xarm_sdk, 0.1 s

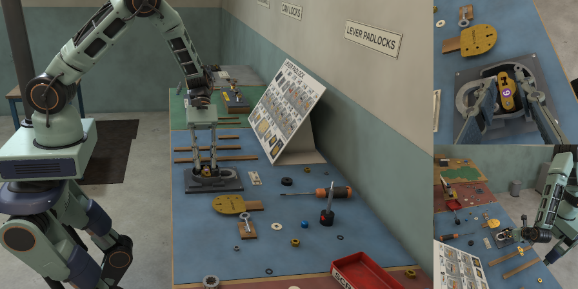R 453 -52 58, 1 -70 -71, -100 -2 0, 32. Base. Camera 362 -1042 590, 11 90 -43, 99 -12 1
arm.set_servo_cartesian([452.5, -51.7, 58.3, 179.7, -44.7, -88.5])
arm.set_gripper_position(197)
base.move(0.0, 0.0, 0.0)

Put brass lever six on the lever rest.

arm.set_servo_cartesian([452.5, -52.1, 56.1, 179.8, -44.7, -88.6])
arm.set_gripper_position(130)
base.move(-0.1, -0.2, 0.0)
